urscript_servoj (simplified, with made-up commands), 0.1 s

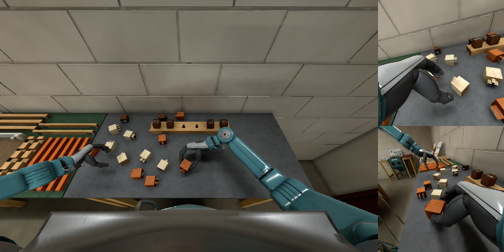R joints 23 16 -38 82 80 -72 -18, 323 10 72, -62 39 -68, 53 85 0, 34, tips 15 21 124, 21 70 125, 4 71 125. L joints -36 80 -7 112 11 -13 100, 352 387 83, 13 -45 -89, -96 -28 0, 59, tips 15 -10 125, 21 -83 126, 4 -84 125. Torso joints 432. Base. Camera 107 0 641, 61 0 -79, 0 -100 0
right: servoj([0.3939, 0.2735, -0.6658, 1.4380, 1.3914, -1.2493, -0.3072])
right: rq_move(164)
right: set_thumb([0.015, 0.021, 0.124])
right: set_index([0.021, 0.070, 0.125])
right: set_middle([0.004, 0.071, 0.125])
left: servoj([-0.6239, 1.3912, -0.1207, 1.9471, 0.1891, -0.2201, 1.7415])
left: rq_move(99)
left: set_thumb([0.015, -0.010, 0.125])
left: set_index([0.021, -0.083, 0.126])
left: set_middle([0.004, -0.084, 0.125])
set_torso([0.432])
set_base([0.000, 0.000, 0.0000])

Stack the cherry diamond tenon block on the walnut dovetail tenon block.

right: servoj([0.3998, 0.3757, -0.6474, 1.6360, 1.2194, -1.1859, -0.1382])
right: rq_move(203)
right: set_thumb([0.017, 0.047, 0.116])
right: set_index([0.020, 0.053, 0.120])
right: set_middle([0.004, 0.061, 0.122])
left: servoj([-0.7578, 1.2537, 0.0838, 1.9432, 0.1776, -0.3221, 1.8217])
left: rq_move(98)
left: set_thumb([0.015, -0.009, 0.125])
left: set_index([0.021, -0.084, 0.126])
